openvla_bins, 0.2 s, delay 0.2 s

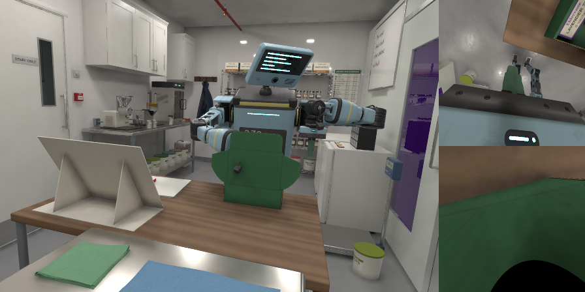R 107 213 1148, -4 98 17, -96 -8 26, 97. L 416 33 1222, -4 98 18, -97 -7 21, 0. Base. Camera 1280, 4 -98 -17

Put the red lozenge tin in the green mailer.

129 96 123 128 128 128 226 128 128 128 128 128 128 1 128 128 128
